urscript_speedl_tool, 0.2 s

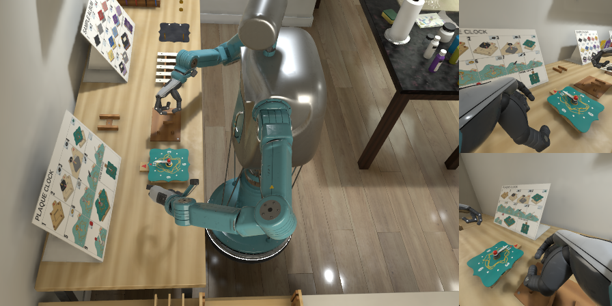R -129 1221 1107, 21 74 -64, -95 0 -31, 8, tips 18 31 106, 18 64 108, 6 44 74. L -110 1224 767, 14 76 63, 98 0 -21, 40, tips 15 -9 116, 15 -85 116, 6 -43 75. Base. Camera 1333, 7 79 61, 100 -8 0

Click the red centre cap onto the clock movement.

speedl(in_tool([0.000, 0.000, 0.000, 0.00, 0.00, 0.00]), a=5) # right
rq_move(235) # right
set_thumb([0.000, 0.000, 0.000]) # right
set_index([0.000, 0.000, 0.000]) # right
set_middle([0.000, 0.000, 0.000]) # right
speedl(in_tool([-0.011, 0.003, -0.016, 0.03, 0.08, 0.00]), a=5) # left
rq_move(149) # left
set_thumb([0.000, 0.000, 0.000]) # left
set_index([0.000, 0.000, 0.000]) # left
set_middle([0.000, 0.000, 0.000]) # left
set_base([0.000, 0.000, 0.00])
